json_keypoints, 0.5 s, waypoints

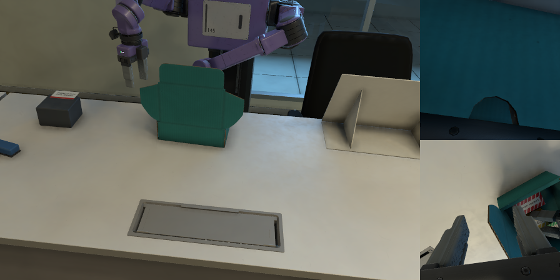R 649 -190 961, -1 6 -100, -96 29 2, 59. L 570 -8 776, 67 4 -74, -5 100 0, 52. Base. Camera 1714 274 1483, -82 -16 -55, -22 97 4
{"right": {"points": [649.9, -196.9, 1080.9, 686.9, -201.7, 960.2, 611.2, -178.7, 962.0]}, "left": {"points": [489.3, -12.8, 864.8, 568.0, 27.5, 776.1, 571.8, -43.9, 775.9]}, "base": [0.0, 0.0, 0.000]}

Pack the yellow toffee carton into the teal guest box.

{"right": {"points": [654.5, -165.4, 1093.2, 689.3, -167.2, 971.8, 611.0, -155.7, 975.0]}, "left": {"points": [489.8, -12.7, 864.1, 568.3, 26.6, 775.2, 572.0, -42.9, 775.0]}}
